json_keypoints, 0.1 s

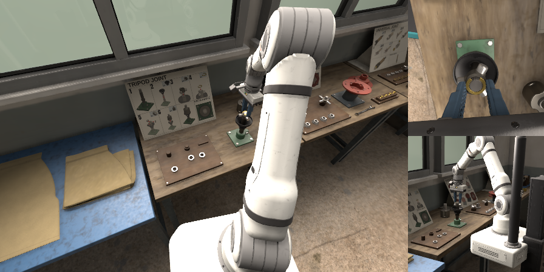R 580 -174 1007, 0 0 -100, 97 23 0, 28. Camera -1 136 1575, 63 -12 -76, -19 -98 0
{"arm": {"points": [579.9, -174.4, 1126.9, 556.3, -180.0, 1007.0, 603.3, -168.8, 1006.9]}}

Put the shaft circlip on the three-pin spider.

{"arm": {"points": [580.1, -174.0, 1123.8, 549.2, -181.3, 1003.8, 610.8, -166.7, 1003.7]}}
